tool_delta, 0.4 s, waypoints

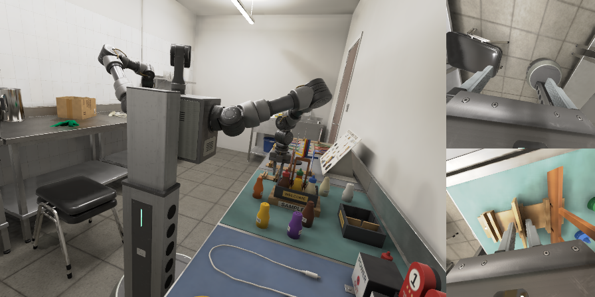R 343 425 1136, 0 100 0, 93 0 -36, 22. L -504 226 1525, 0 100 0, 93 0 -37, 110. Base. Camera 462, 3 27 96, 99 -10 0

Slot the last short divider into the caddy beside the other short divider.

R500500500499501500478 L500500500 B500500500
